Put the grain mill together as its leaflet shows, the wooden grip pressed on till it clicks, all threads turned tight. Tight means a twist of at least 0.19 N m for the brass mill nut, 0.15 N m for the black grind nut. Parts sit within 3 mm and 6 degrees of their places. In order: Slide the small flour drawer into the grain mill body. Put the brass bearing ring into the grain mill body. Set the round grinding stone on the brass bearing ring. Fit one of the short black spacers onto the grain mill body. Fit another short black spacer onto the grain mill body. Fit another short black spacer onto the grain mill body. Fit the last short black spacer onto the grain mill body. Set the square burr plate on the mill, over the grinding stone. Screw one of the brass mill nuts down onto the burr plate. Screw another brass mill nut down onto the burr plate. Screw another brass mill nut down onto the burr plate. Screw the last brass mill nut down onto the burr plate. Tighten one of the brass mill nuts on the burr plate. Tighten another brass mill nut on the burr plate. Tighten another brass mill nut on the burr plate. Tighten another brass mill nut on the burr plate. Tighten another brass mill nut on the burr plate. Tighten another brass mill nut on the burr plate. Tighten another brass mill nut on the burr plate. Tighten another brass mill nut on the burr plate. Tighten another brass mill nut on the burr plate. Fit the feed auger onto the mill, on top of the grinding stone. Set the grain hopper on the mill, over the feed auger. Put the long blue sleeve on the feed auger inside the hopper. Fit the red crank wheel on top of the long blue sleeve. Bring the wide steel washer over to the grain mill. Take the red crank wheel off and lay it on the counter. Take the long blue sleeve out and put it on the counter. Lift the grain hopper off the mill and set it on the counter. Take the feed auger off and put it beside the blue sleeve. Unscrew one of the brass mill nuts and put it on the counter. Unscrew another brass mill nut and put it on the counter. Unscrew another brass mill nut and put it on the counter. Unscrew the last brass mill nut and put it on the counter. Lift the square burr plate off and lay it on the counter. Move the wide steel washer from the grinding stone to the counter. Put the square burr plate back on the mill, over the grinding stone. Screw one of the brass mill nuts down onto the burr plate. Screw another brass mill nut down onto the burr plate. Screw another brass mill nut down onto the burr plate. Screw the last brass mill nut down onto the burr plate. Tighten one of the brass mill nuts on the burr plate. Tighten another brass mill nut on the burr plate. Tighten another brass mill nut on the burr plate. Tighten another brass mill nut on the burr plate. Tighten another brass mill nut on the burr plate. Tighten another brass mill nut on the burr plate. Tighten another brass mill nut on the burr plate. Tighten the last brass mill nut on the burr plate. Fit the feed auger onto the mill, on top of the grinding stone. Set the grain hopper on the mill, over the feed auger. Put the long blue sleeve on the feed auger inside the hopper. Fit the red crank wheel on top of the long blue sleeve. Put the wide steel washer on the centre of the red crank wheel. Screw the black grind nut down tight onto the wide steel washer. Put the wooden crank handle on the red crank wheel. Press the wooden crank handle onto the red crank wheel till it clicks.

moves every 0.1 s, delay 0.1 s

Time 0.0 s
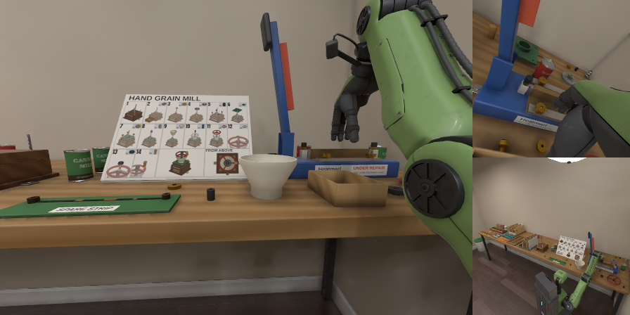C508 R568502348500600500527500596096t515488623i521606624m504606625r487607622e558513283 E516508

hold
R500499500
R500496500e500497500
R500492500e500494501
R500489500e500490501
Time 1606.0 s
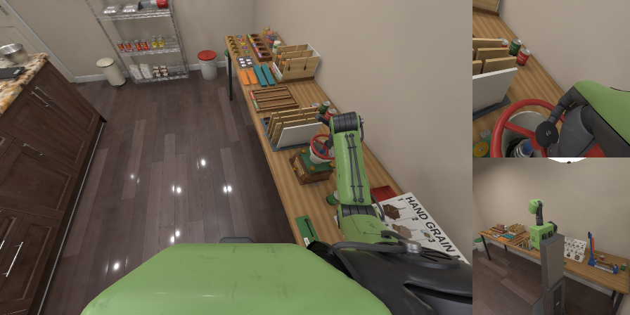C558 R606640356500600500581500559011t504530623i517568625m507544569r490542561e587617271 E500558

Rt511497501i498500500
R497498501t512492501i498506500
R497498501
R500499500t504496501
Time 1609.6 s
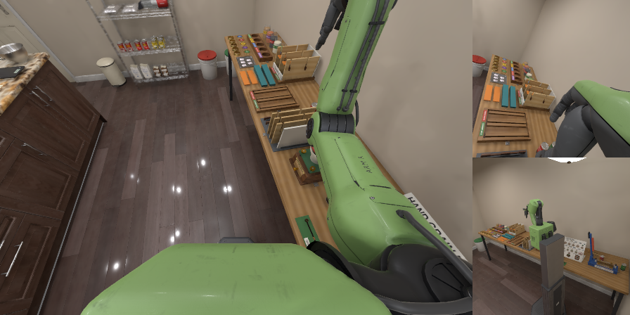C558 R564550388497596528531475592030t515515625i515578625m507543574r490540566e560574318 E500558

R476451496507490494500
R476451493507490494500
R477453491506490494500
R479458491506491494500
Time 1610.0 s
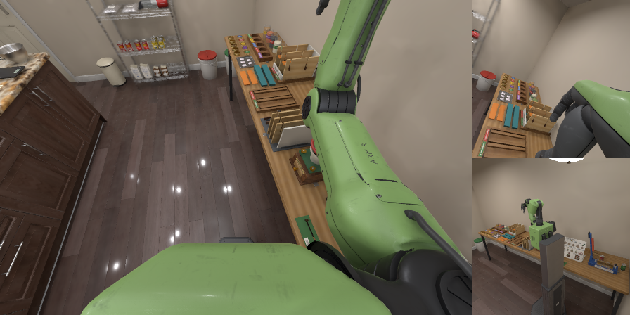C558 R554529387500593537515464592030t515515625i515578625m507543574r490540566e554561322 E500558

R484469493505494495500
R492484496502497498500
hold
R500500501500500500500
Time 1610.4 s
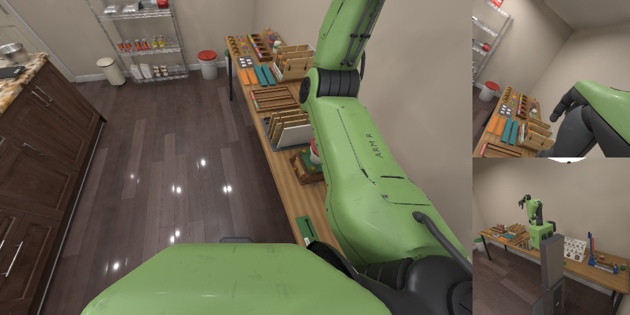C558 R548516384502591542504458591030t515515625i515578625m507543574r490540566e550552323 E500558

hold
B498500500
B492500498
B483500496
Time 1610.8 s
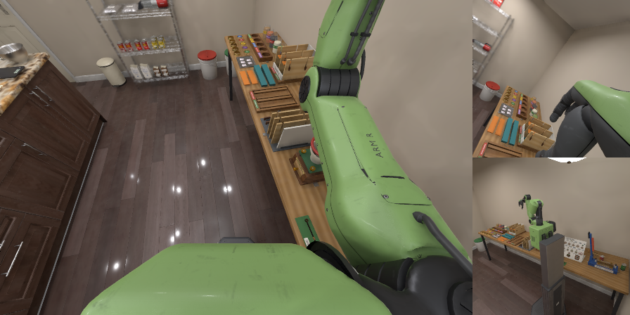C558 R548516384502591542504458591030t515515625i515578625m507543574r490540566e549552321 E500558

B473500493
B464500491
B455501489
B447501487
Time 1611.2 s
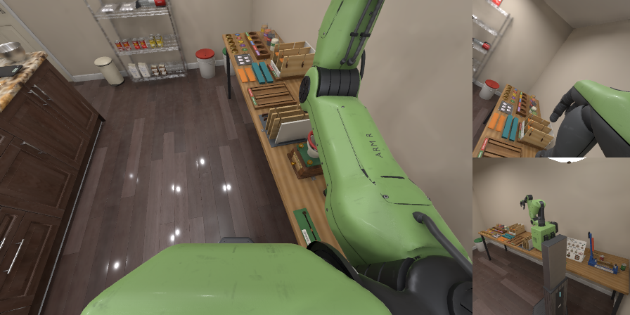C558 R548516384502591542504458591030t515515625i515578625m507543574r490540566e549552322 E500558

B441501486
B436501486
B432501485
B430501485
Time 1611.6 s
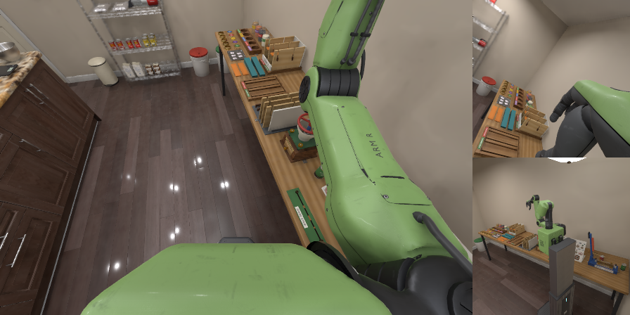C558 R548516384502591542504458591030t515515625i515578625m507543574r490540566e550552318 E500558

B429501484
B429501483
B430501484
B433501485
